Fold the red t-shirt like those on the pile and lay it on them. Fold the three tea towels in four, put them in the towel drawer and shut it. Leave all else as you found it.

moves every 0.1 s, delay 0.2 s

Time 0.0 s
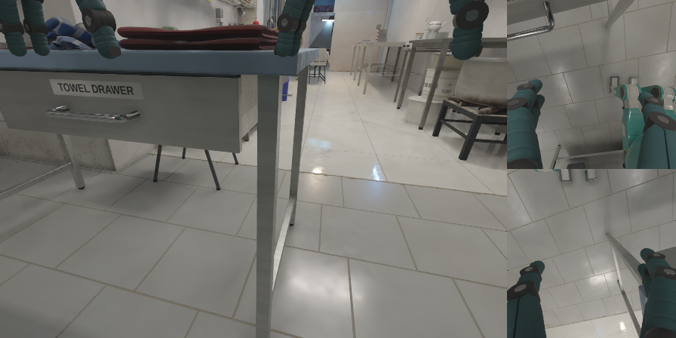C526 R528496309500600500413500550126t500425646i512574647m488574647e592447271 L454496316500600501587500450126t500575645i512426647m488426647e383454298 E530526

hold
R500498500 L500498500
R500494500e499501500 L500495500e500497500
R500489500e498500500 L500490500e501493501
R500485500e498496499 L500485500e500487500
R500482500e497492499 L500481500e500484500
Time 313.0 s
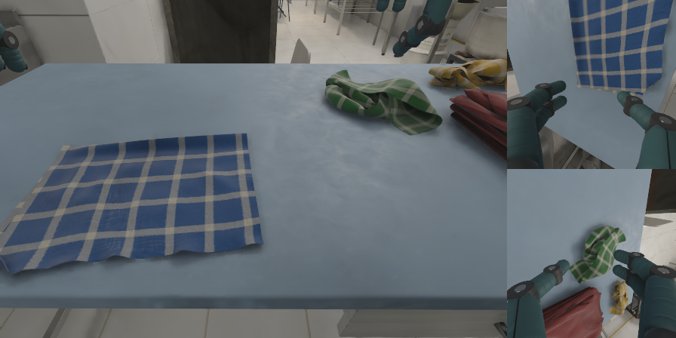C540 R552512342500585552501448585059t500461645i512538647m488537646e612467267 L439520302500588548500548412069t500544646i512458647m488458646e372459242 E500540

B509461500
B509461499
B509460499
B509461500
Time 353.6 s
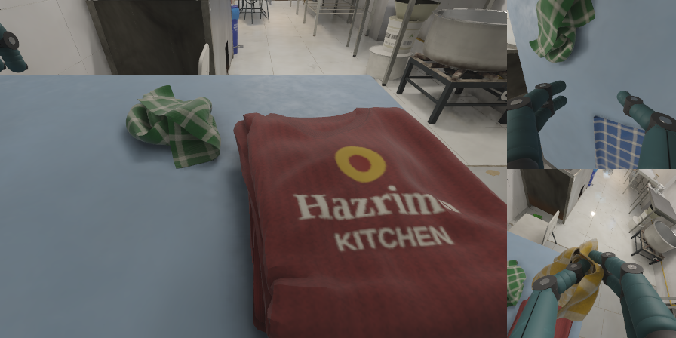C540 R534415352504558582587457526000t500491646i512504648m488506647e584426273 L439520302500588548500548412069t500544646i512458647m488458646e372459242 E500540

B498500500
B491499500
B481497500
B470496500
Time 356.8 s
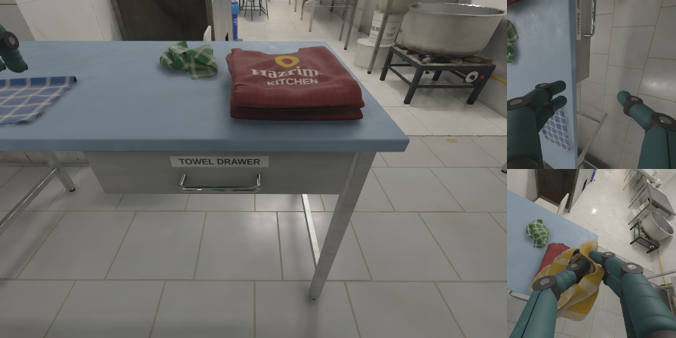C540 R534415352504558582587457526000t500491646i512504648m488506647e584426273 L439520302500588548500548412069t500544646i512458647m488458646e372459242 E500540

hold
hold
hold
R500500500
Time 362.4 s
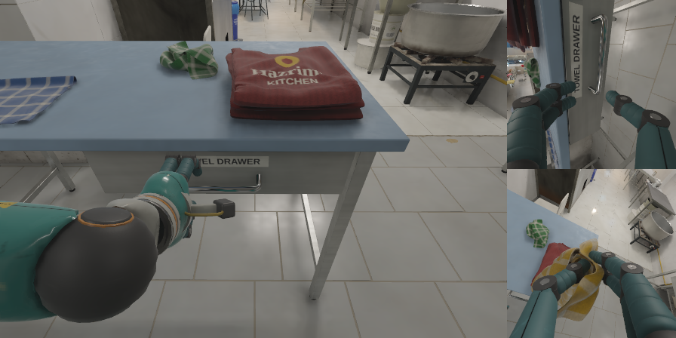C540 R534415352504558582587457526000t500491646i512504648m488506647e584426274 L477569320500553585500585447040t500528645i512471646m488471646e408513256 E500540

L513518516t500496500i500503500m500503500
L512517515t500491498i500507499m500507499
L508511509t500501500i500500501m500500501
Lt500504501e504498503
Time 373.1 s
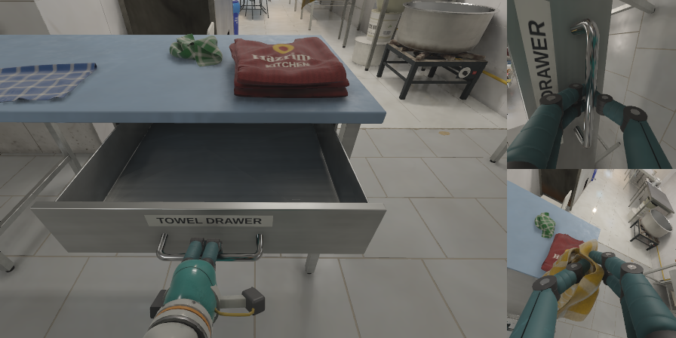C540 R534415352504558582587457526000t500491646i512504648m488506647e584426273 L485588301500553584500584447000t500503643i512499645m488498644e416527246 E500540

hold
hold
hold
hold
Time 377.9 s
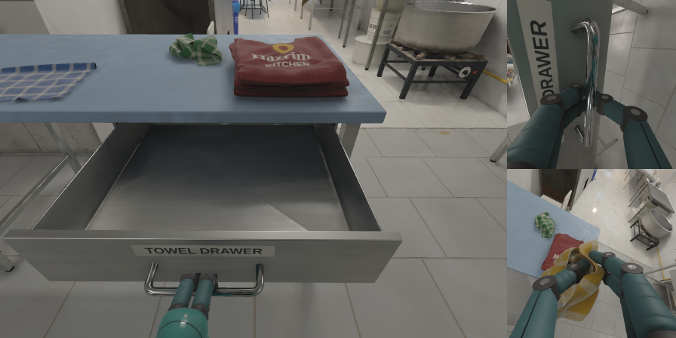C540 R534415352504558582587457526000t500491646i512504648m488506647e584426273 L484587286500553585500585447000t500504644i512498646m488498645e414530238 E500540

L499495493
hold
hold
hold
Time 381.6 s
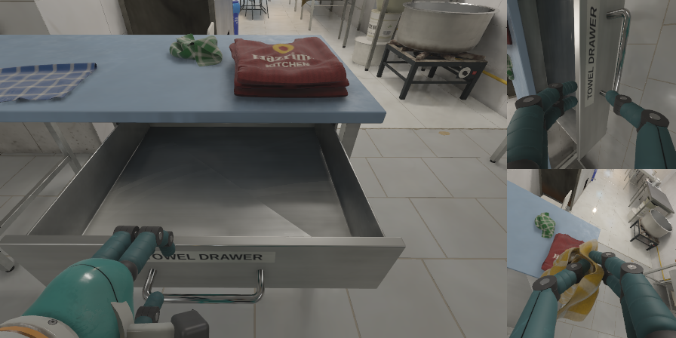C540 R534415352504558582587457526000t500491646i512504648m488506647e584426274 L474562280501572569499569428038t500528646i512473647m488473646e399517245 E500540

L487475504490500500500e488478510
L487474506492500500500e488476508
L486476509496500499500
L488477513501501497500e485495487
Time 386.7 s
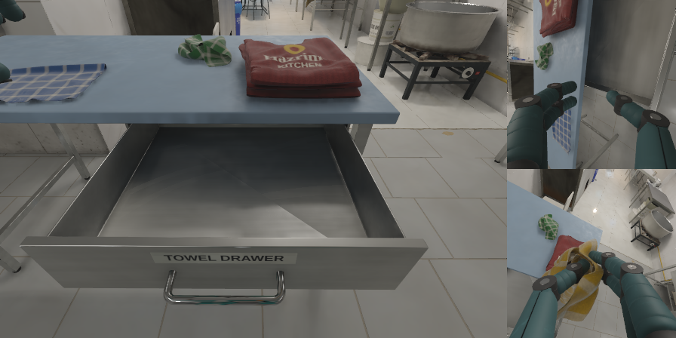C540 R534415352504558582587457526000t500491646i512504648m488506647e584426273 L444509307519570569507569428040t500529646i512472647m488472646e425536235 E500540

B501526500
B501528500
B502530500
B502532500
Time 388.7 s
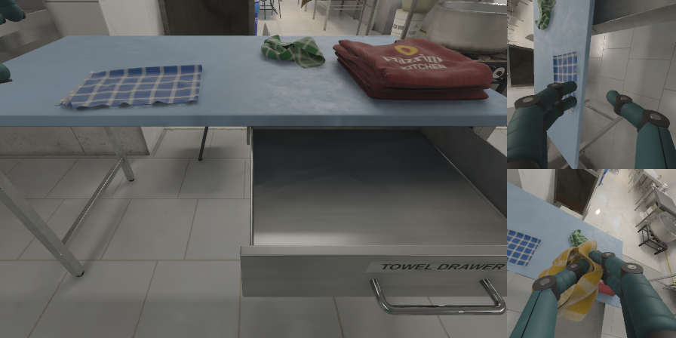C540 R534415352504558582587457526000t500491646i512504648m488506647e584426273 L444509307519570569507569428040t500529646i512472647m488472646e425536235 E500540

B502534499
B502532500
B501531500
B501529500
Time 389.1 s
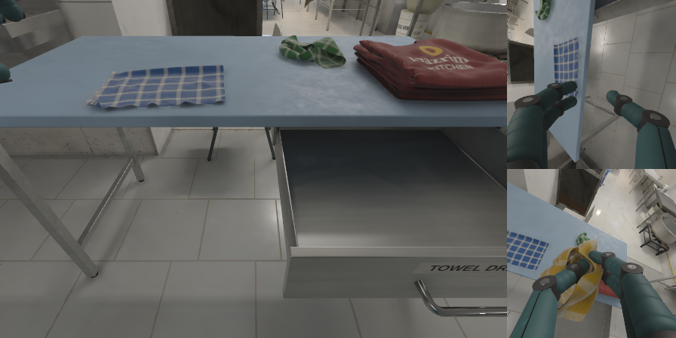C540 R534415352504558582587457526000t500491646i512504648m488506647e584426274 L444510307519570569507569428040t500529646i512472647m488472646e426536235 E500540

B501527500
B501526500
B501523499
B501521499
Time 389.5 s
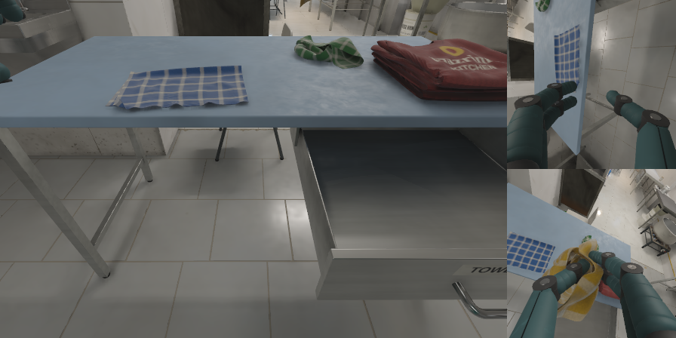C540 R534415352504558582587457526000t500491646i512504648m488506647e584426273 L444510307519570569507569428040t500529646i512472647m488472646e426536235 E500540

B501519500
B501516500
B501513500
B501511500
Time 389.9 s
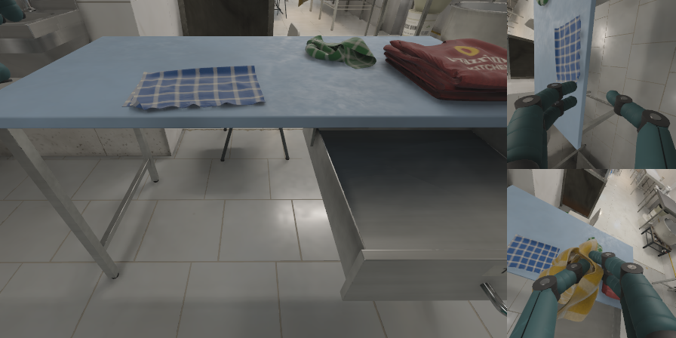C540 R534415352504558582587457526000t500491646i512504648m488506647e584426273 L444510307519570569507569428040t500529646i512472647m488472646e426536235 E500540

B500509500
B500506500
B500504500
hold
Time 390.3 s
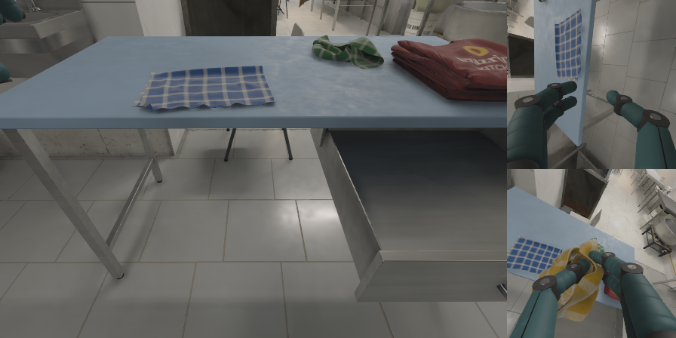C540 R534415352504558582587457526000t500491646i512504648m488506647e584426273 L444510307519570569507569428040t500529646i512472647m488472646e425536235 E500540

B501502500
B503505500
B505508500
B507511500
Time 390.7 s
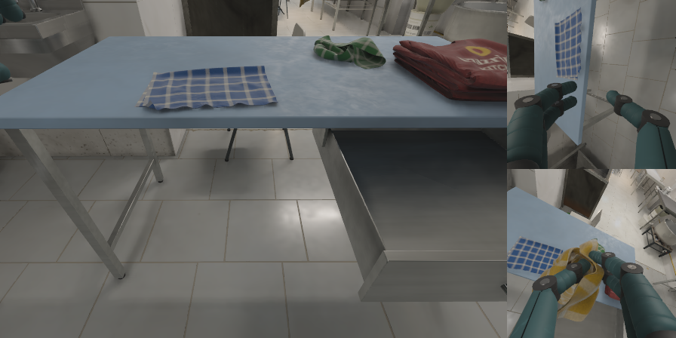C540 R534415352504558582587457526000t500491646i512504648m488506647e584426273 L444509307519570569507569428040t500529646i512472647m488472646e425536235 E500540

B508514500
B510517500
B511520500
B513522500
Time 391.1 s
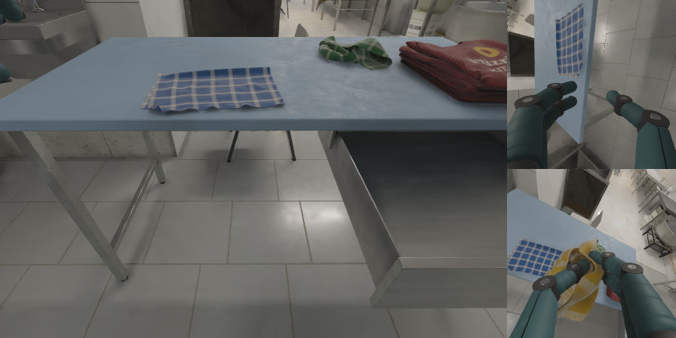C540 R534415352504558582587457526000t500491646i512504648m488506647e584426273 L444509307519570569507569428040t500529646i512472647m488472646e425536235 E500540

B514524500
B515526500
B517529500
B518531500
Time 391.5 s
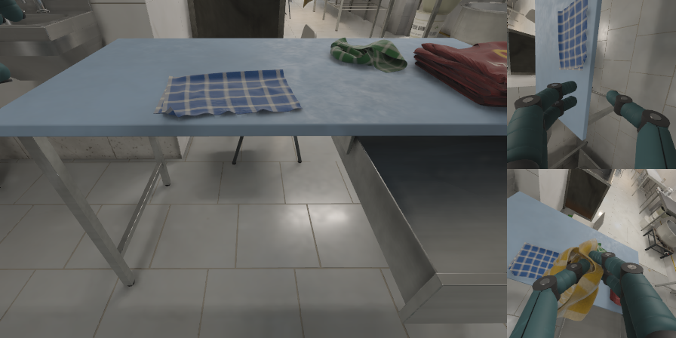C540 R534415352504558582587457526000t500491646i512504648m488506647e584426273 L444509307519570569507569428040t500529646i512472647m488472646e425536235 E500540

B519533500
B520534500
B520535500
B521536500
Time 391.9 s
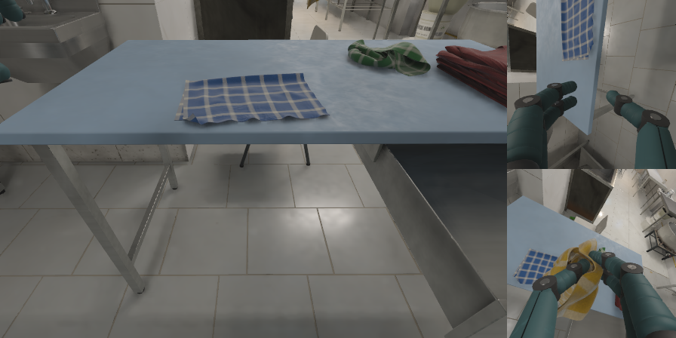C540 R534415352504558582587457526000t500491646i512504648m488506647e582426275 L444509307519570569507569428040t500529646i512472647m488472646e424536236 E500540

B522537500
B522538500
B522539500
B523539500
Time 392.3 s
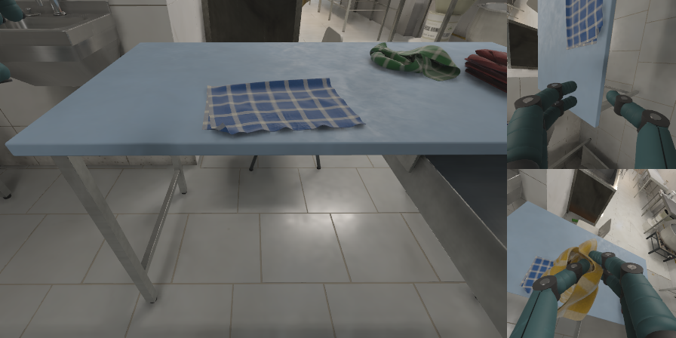C540 R534415352504558582587457526000t500491646i512504648m488506647e584426274 L444509307519570569507569428040t500529646i512472647m488472646e425536235 E500540

B523539500
B522539500
B522539500
B522538500
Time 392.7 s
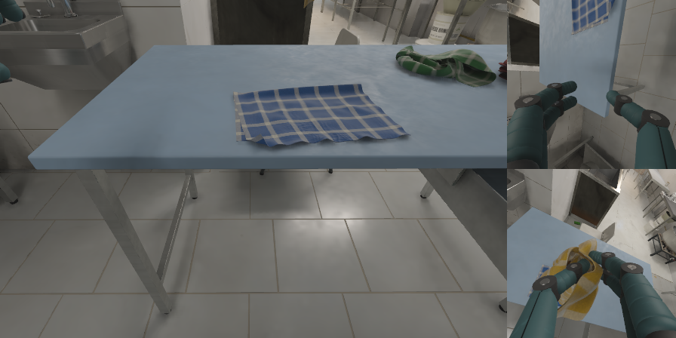C540 R534415352504558582587457526000t500491646i512504648m488506647e584426273 L444509307519570569507569428040t500529646i512472647m488472646e426536235 E500540

B522536500
B521535500
B520534500
B519533500
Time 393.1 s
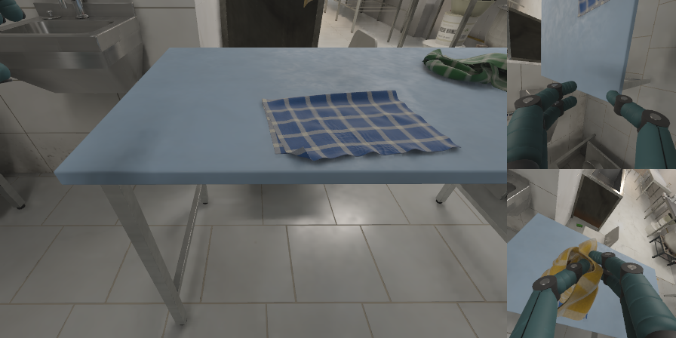C540 R534415352504558582587457526000t500491646i512504648m488506647e584426273 L444510307519570569507569428040t500529646i512472647m488472646e426536235 E500540

B518531500
B516529500
B515527500
B514525500
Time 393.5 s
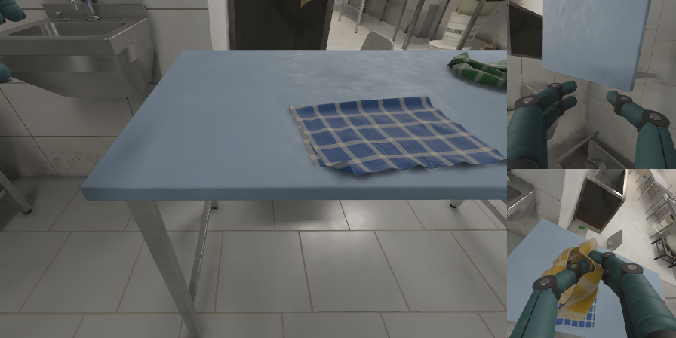C540 R534415352504558582587457526000t500491646i512504648m488506647e584426273 L444510307519570569507569428040t500529646i512472647m488472646e426536235 E500540

B513522500
B512519500
B510517500
B508515500
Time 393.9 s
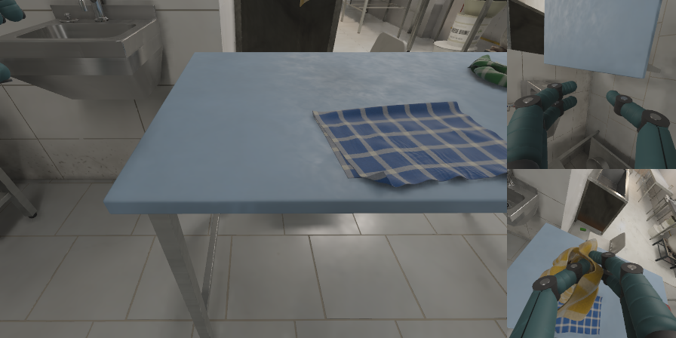C540 R534415352504558582587457526000t500491646i512504648m488506647e584426273 L444510307519570569507569428040t500529646i512472647m488472646e426536235 E500540

B507512500
B505508500
B503505500
hold
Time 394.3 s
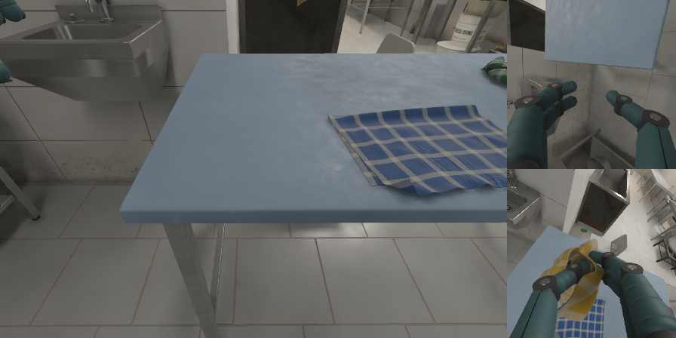C540 R534415352504558582587457526000t500491646i512504648m488506647e584426273 L444510307519570569507569428040t500529646i512472647m488472646e426536235 E500540

hold
hold
hold
hold
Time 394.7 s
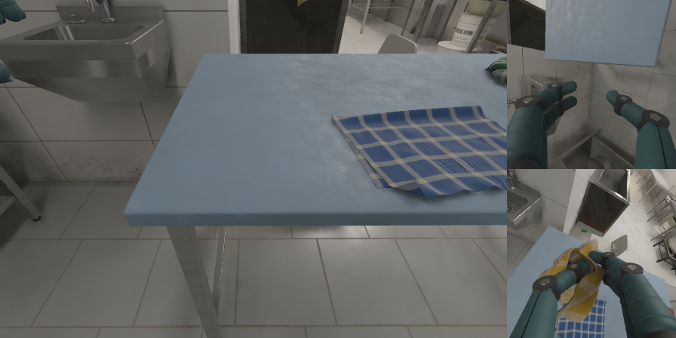C540 R534415352504558582587457526000t500491646i512504648m488506647e584426273 L444510307519570569507569428040t500529646i512472647m488472646e426536235 E500540

hold
hold
E500498
E500483
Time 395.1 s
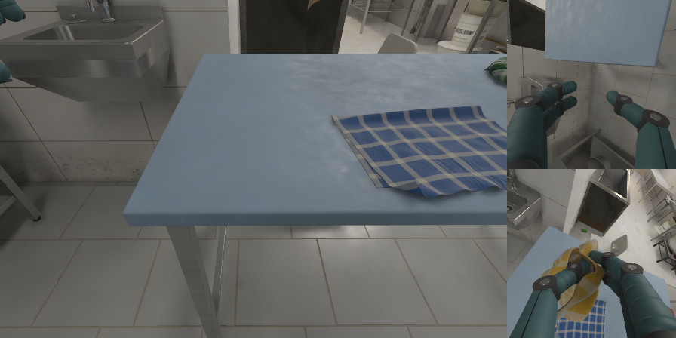C540 R534415352504558582587457526000t500491646i512504648m488506647e584426273 L444510307519570569507569428040t500529646i512472647m488472646e426536235 E500540

E500456
E500424
E500403
E500401
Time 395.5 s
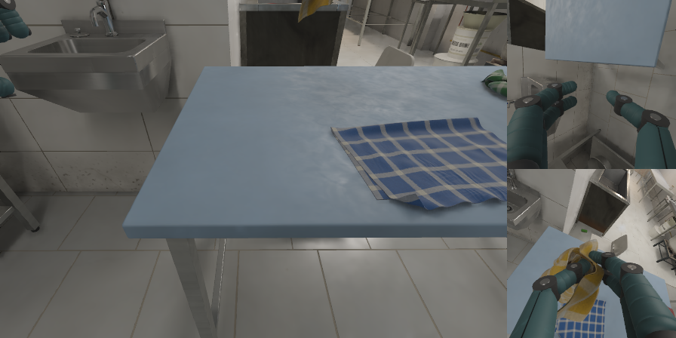C536 R534416351504558582587457526000t500491646i512504648m488506647e584427273 L444511306519570569507569428040t500529646i512472647m488472646e425538234 E500536

E500420
E500451
hold
hold
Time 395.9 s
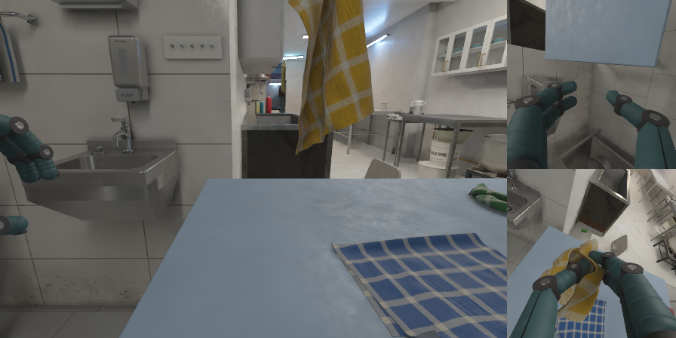C513 R534428349504558582587457526000t500491646i512504648m488506647e584439270 L444522304519570569507569428040t500529646i512472647m488472646e425549232 E500513

hold
hold
hold
hold
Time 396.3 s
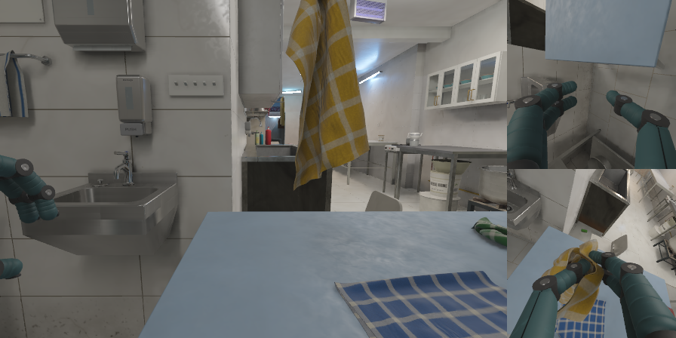C508 R535430349504558582587457526000t500491646i512504648m488506647e584441270 L444525304519570569507569428040t500529646i512472647m488472646e425551232 E500509

hold
hold
hold
hold
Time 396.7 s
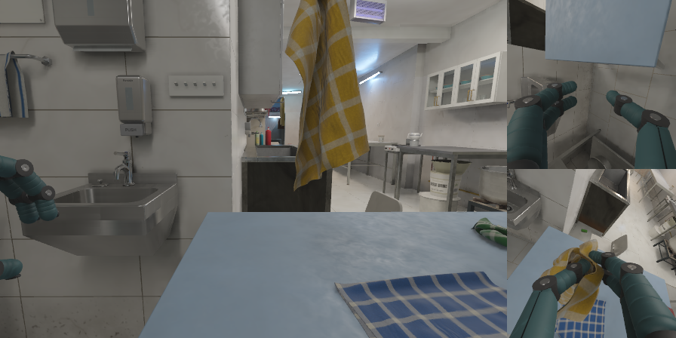C508 R534430349504558582587457526000t500491646i512504648m488506647e584441270 L444525304519570569507569428040t500529646i512472647m488472646e425551232 E500509

hold
L502493510505501502500e491497502
L505489520509502503500e483494502
L505491524510503504500e487496501
L505494523510503504500e495499500
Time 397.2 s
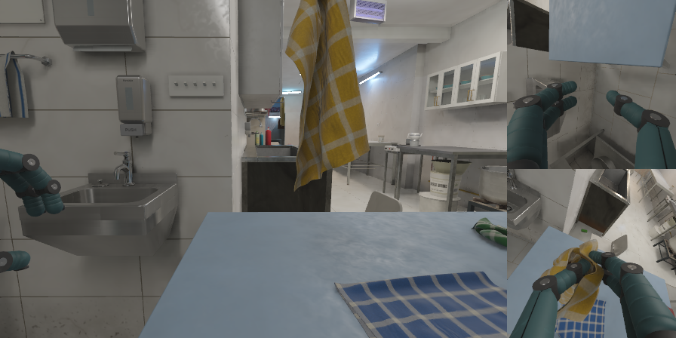C508 R535430349504558582587457526000t500491646i512504648m488506647e584441270 L445523307518567572504572431040t500529646i512472647m488472646e424551232 E500509

L505495522510503504500
L505495522510502504500
L504495521510502505500
L505495521510503506500
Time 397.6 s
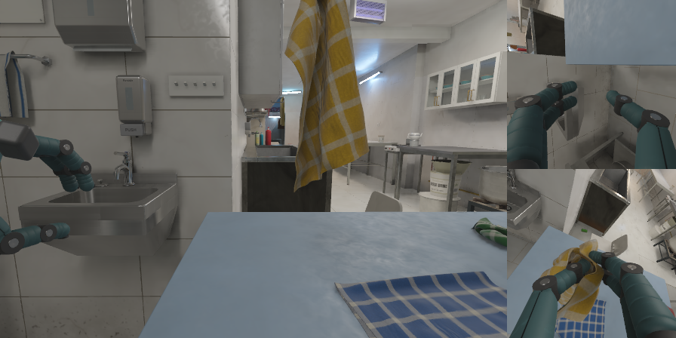C508 R534430349504558582587457526000t500491646i512504648m488506647e584441270 L447520317518557580497582442040t500529646i512472647m488472646e420549233 E500509

L505495520510503506500
L505495519510502506500
L505495518510502506500
L506495517510503506500t500499500
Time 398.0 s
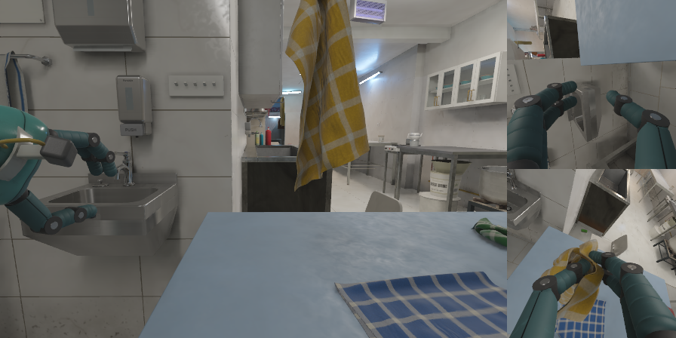C508 R534430349504558582587457526000t500491646i512504648m488506647e584441270 L449517327516546587487589455040t500529646i512472647m488472646e420549233 E500509

L506496516510503506500
L507496515510503507500
L507496514510503508500
L508496514510503508500
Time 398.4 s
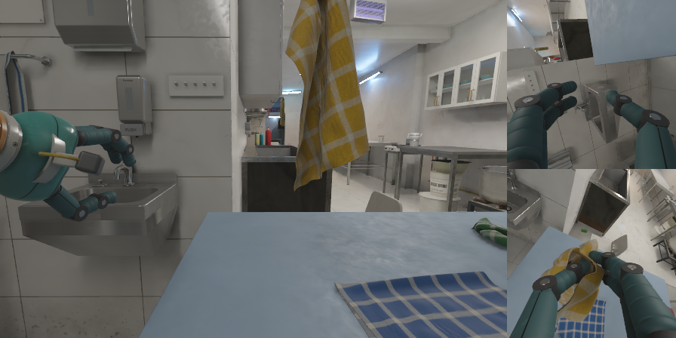C508 R535430349504558582587457526000t500491646i512504648m488506647e584441270 L452515334516534593477593470039t500528646i512472647m488472646e419549234 E500509

L509496513510503507500
L509496512510503507500
L509497511510504508500
L510498510510504509500i500501500m500501500
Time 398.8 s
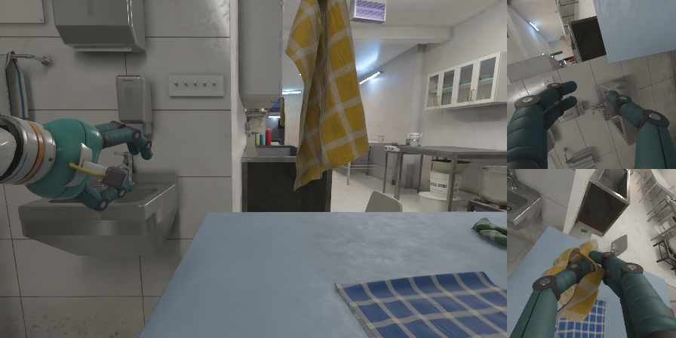C508 R534430349504558582587457526000t500491646i512504648m488506647e584441270 L456513341517522596465592485039t500528646i512472647m488472646e419548234 E500509

L510498509510503509500
L511498508510504508500
L512498507510504508500
L512499505510504509500
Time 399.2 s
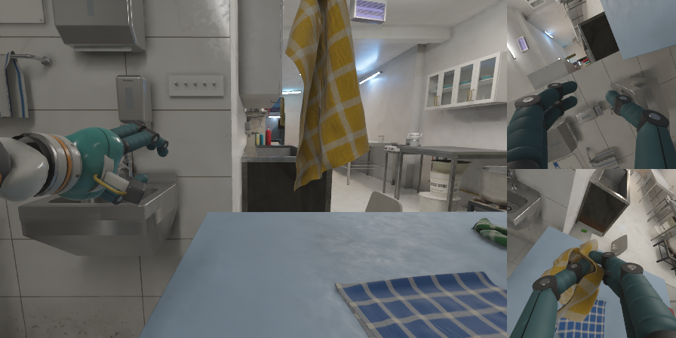C508 R534430349504558582587457526000t500491646i512504648m488506647e584441270 L460511345520510597452588501038t500528646i512473647m488473646e418548234 E500509

L513500504510505509500
L513501503510505509500
L514502502510504509500
L514502501510504509500
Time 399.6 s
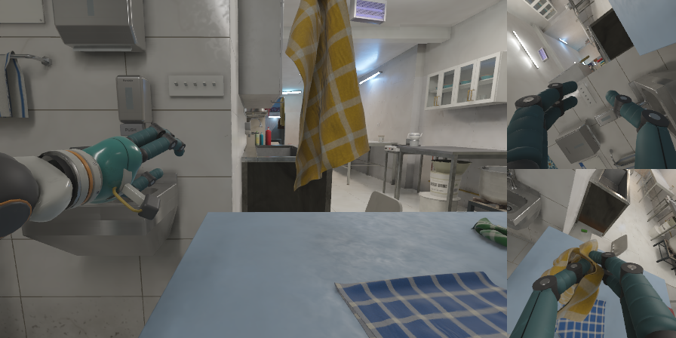C508 R534430349504558582587457526000t500491646i512504648m488506647e584441270 L466511347526498596442579518038t500528646i512473647m488473646e417547234 E500509

L515503500510505509500
L515503499510506509500
L516504497511506509500
L516505496511506509500
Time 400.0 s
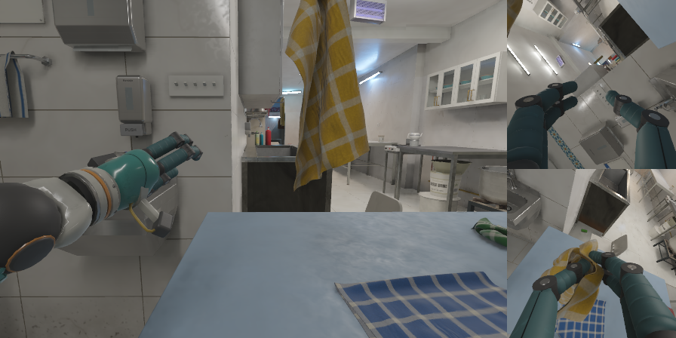C508 R535430349504558582587457526000t500491646i512504648m488506647e584441270 L472511347534487593433566533038t500528646i512473647m488473646e416548234 E500509

L517507495510506509500
L517507494510506509500
L517508492510507509500
L517509491509507509500
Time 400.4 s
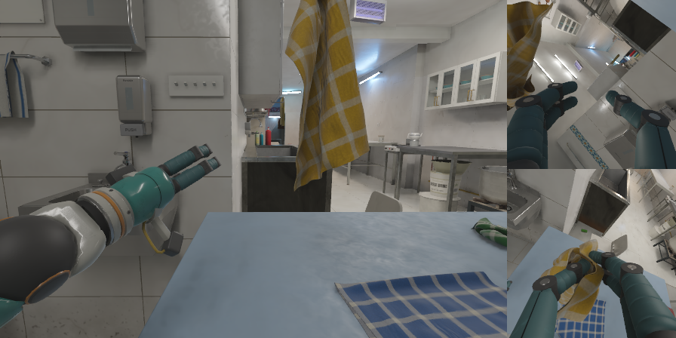C508 R535430349504558582587457526000t500491646i512504648m488506647e584441270 L480514346544478587428550549038t500528646i512473647m488473646e416548234 E500509

L517510490510507509500
L517512489510507508500t500499500i500501500
L516513487510508508500m500501500
L516513486510508509500
